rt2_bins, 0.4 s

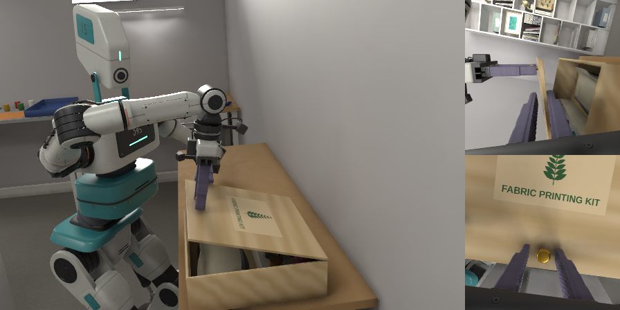R 476 -224 207, -16 -9 -98, 49 -87 0, 46. L 426 -75 182, 47 -88 -6, -31 -9 -95, 18. Base. Camera 915 -1036 642, -37 87 -33, 93 37 -5

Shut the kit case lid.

0 128 127 128 128 128 128 189 128 128 128 128 128 128 221 128 128 128
